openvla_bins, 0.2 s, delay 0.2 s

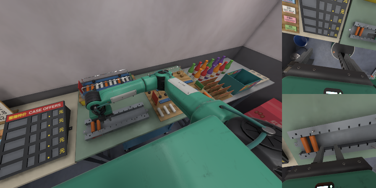R -218 163 591, -1 64 77, 93 -27 23, 35. L -493 159 260, 0 64 77, 93 -29 24, 110. Base. Head -22 50. Camera 1475, 0 -64 -77

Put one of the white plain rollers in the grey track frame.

160 121 132 128 128 128 80 128 128 128 128 128 128 255 128 128 128 128 128
